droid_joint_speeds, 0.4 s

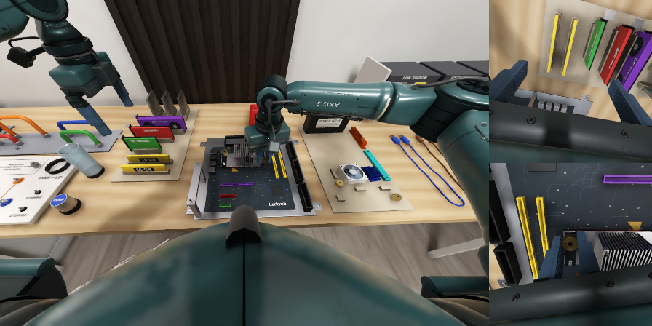R joints 90 25 -94 99 -91 87 -121, 439 -60 46, -1 0 -100, -27 96 0, 19. L joints 108 59 -92 96 101 -102 -50, 460 318 192, 0 0 -100, 100 3 0, 110. Torso joints 282. Base. Head 0 50. Camera 106 0 425, 64 0 -77, 0 -100 0

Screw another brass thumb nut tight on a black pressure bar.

[-0.03, 0.00, 0.03, 0.00, -0.03, 0.02, 2.04, 0.88, 0.00, 0.00, 0.00, 0.00, 0.00, 0.00, 0.00, 0.00, 0.000, 0.000, 0.000, 0.000, 0.00, 0.00]
